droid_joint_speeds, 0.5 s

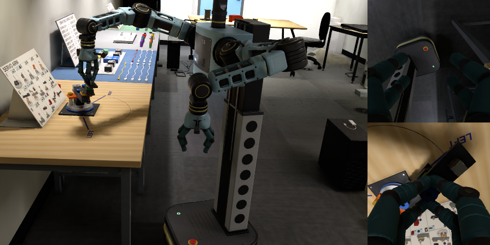R joints 110 19 -117 62 -64 82 164, 584 -135 218, 0 0 -100, 59 80 0, 0, tips 19 -1 128, 19 7 132, -19 3 129, -19 -6 131. L joints 53 114 -69 122 -74 72 -14, 283 440 135, -6 -16 -98, 94 -35 0, 54, tips 19 35 131, 19 -35 131, -19 -35 131, -19 35 131. Torso joints 701. Base. Camera 691 1514 674, -30 -88 -37, -95 30 6

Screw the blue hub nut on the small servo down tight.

[-0.08, 0.03, 0.15, 0.00, -0.13, 0.06, -1.44, 0.88, -0.001, -0.066, 0.032, 0.000, 0.092, 0.058, 0.000, 0.089, 0.052, 0.000, -0.084, 0.052, 0.00, 0.00, 0.00, 0.00, 0.00, 0.00, 0.00, 0.51, 0.000, 0.000, 0.000, 0.000, 0.000, 0.000, 0.000, 0.000, 0.000, 0.000, 0.000, 0.000, 0.000, 0.000, 0.000, 0.000]
